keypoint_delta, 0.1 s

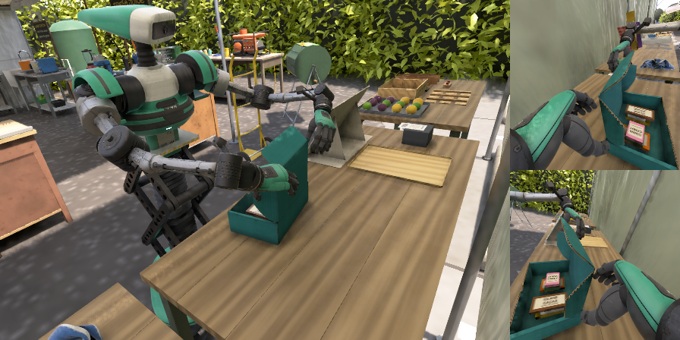R 8 413 668, -1 88 48, 90 -20 38, 66, tips 15 6 125, 21 88 125, 4 88 125, -12 89 122, -27 87 110. L 154 410 935, -45 85 -28, -22 20 95, 68, tips 15 -6 124, 21 -88 125, 4 -88 125, -13 -89 121, -27 -90 109. Base. Camera 618, -4 46 89, 100 9 0

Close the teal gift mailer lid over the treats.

R500512516514496513500497499t500502500i500497500m500497500r500497500l499501500 L484512486501498482500499503t500497500i500504500m500504500r500503500l500503501 B500500500
